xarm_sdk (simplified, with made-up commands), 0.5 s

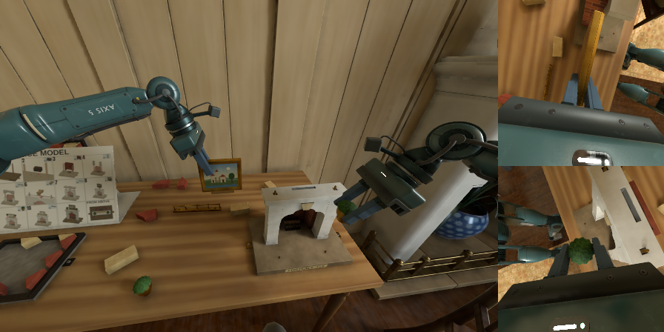R 413 -171 249, -3 59 -81, 100 6 1, 40. L 494 172 281, 8 -34 -94, -97 -23 0, 12. Base. Camera 119 11 531, 85 11 -52, 13 -99 0
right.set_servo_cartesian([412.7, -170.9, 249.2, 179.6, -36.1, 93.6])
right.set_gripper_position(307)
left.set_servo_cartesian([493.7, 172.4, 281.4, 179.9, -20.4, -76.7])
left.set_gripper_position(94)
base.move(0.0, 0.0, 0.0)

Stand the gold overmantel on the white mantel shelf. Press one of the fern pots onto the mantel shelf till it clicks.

right.set_servo_cartesian([412.4, -170.9, 249.5, 179.6, -36.2, 93.6])
right.set_gripper_position(232)
left.set_servo_cartesian([493.4, 172.4, 281.8, 180.0, -20.4, -76.8])
left.set_gripper_position(2)
base.move(7.5, -19.6, 0.6)
